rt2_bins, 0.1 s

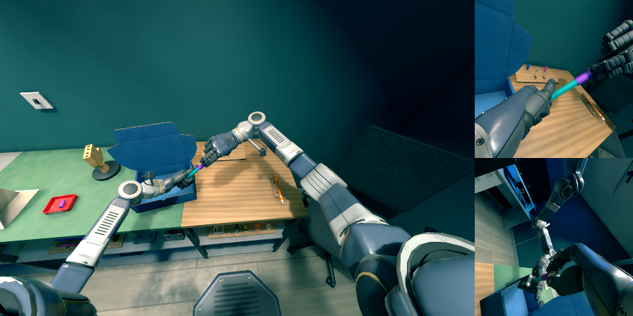R 502 71 1034, -3 73 -69, -71 47 52, 5, tips 13 37 124, 24 55 125, 6 59 125, -10 41 57, -22 41 51. L 479 121 919, -19 -86 -48, -98 18 7, 0, tips 54 -100 78, 23 -46 56, 6 -43 52, -12 -41 47, -28 -38 48. Base. Head -5 48. Camera 113 -6 1483, 66 -6 -74, -9 -100 0

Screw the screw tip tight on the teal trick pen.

0 128 128 128 126 146 111 255 128 128 128 128 128 128 129 127 128 128 129 127 128 128 128 128 128 128 128 128 128 255 128 128 128 128 128 128 128 128 128 128 128 128 128 128 128 128 128 128 128 128
